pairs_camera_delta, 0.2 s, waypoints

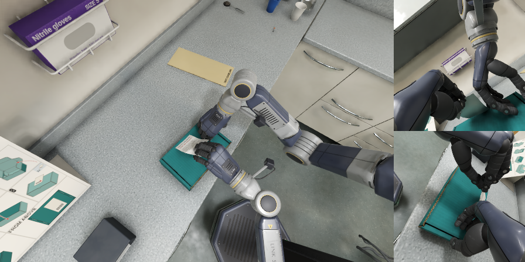R 66 4 662, 6 21 98, -74 67 -9, 24, tips 15 27 125, 21 65 125, 4 67 125, -12 68 122, -27 70 109. L 18 51 567, -62 -25 74, 41 70 58, 0, tips 14 -42 123, 21 -49 125, 1 -52 125, -11 -42 119, -28 -49 109. Base. Camera 694, 6 -40 -91

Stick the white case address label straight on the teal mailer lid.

R: position x=+1 y=+0 z=+5 rotation rx=+0.2 ry=+0.4 rz=-0.1 grip=+4 index index_x=+0 index_y=+6 index_z=+2 middle middle_x=-1 middle_y=+1 middle_z=+0 little little_x=+0 little_y=+0 little_z=+0 | L: position x=-3 y=-11 z=-15 rotation rx=-1.8 ry=+1.7 rz=-0.8 grip=+1 thumb thumb_x=+4 thumb_y=-34 thumb_z=-20 index index_x=-3 index_y=+29 index_z=-17 middle middle_x=+4 middle_y=+13 middle_z=-7 ring ring_x=+0 ring_y=+0 ring_z=+0 little little_x=+0 little_y=+0 little_z=+0 | base forward=+0 left=+0 turn_left=+0.0
